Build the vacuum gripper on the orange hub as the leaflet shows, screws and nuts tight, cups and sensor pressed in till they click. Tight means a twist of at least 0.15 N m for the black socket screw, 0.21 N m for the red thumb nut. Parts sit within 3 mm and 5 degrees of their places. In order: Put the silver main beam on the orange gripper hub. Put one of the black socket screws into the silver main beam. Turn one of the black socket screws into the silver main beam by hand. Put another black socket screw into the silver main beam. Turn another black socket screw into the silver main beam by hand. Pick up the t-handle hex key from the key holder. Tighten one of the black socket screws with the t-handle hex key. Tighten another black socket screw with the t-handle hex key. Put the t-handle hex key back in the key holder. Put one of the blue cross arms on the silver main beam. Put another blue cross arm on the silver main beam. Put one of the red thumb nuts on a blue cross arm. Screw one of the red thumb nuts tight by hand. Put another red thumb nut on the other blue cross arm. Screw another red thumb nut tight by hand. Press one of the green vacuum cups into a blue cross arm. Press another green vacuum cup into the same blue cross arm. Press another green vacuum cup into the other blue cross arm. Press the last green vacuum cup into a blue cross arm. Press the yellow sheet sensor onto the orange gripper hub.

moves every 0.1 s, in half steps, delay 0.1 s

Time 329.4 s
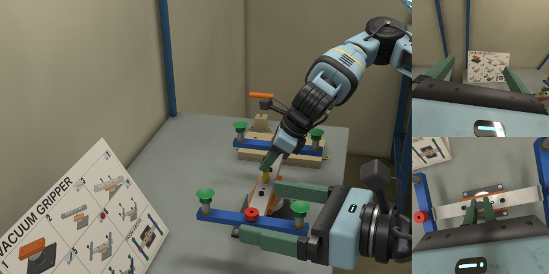C529 R528667509453587516531499595015e608603552 L512598378411507546546510588110e592635295

R500510500
R500510500
R498512500
R500512500
R500518500
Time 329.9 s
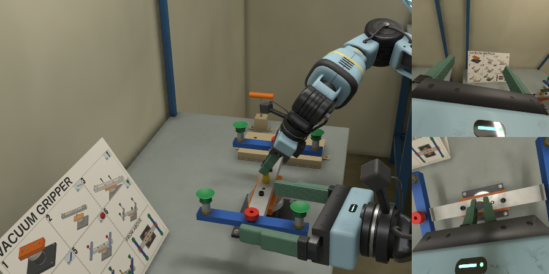C529 R528669509453587516531499595015e608605552 L513598378411507546546510588110e592635295

R500522500
R498526502
R498532502
R498536502
R498502502500500498500
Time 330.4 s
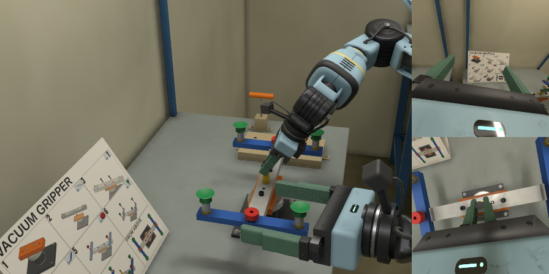C529 R529669509452586517531499595015e608605552 L513598377411507546546510588110e592635295

hold
R498502500
R498502500500500500500
hold
hold
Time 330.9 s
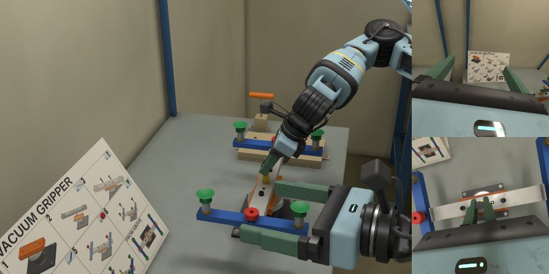C529 R528669509452586516531500595015e608605552 L512598378411507546546510588110e592635295

R498498500
R498494500
hold
hold
R500500500
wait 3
R500500500500500500519
R500498500
R498494500
hold
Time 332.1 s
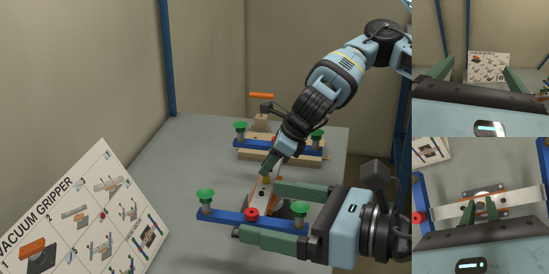C529 R528669509452586516531500595032e608605553 L512598378411507546546510588110e592635295

hold
hold
R500498500
R500476500
R502446500500500498503
R506418500
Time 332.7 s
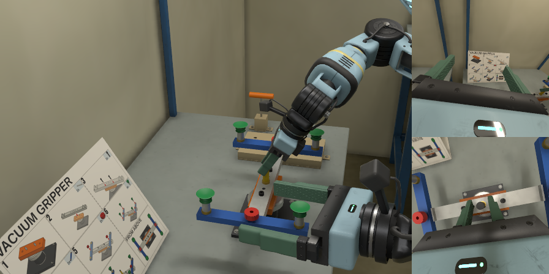C529 R528666509452586516531500595034e608604552 L512598378411507546546510588110e592635295

R516404499500500500516
R542410494
R573430492500500500516e547460516
R591446491e555464521
R597454489500500500512e555474521
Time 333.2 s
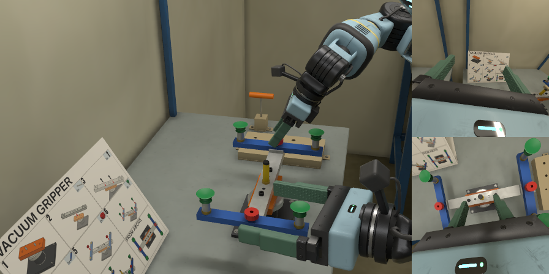C529 R537644508453587516531500595065e617594554 L512598378411507546546510588110e592635295

R587464488e549480518
R573472492500502498503
R552480495
R534490496e514504509
R516494497
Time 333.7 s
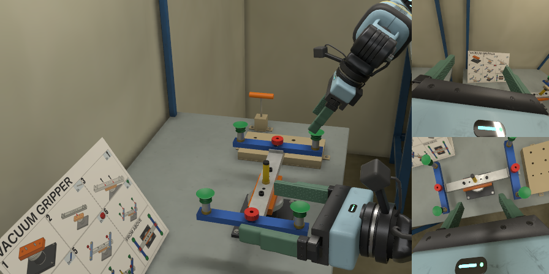C529 R558634505452586516532500595080e629588559 L512598378411507546546510588110e592635295

hold
R500500500
hold
hold
hold
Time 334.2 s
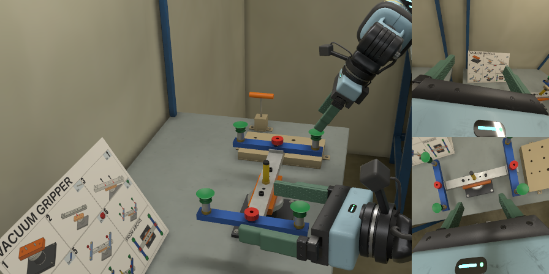C529 R561633505453587516532499595080e629589559 L512598378411507546546510588110e592635295

hold
hold
hold
hold
hold
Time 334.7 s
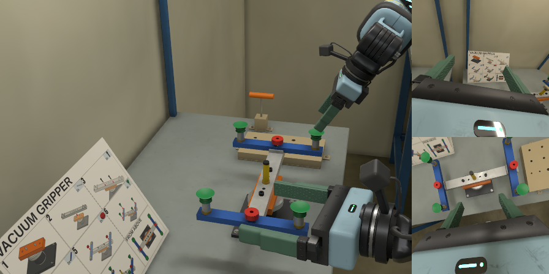C529 R561633505453587516532499595080e629589559 L512598378411507546546510588110e592635295

done
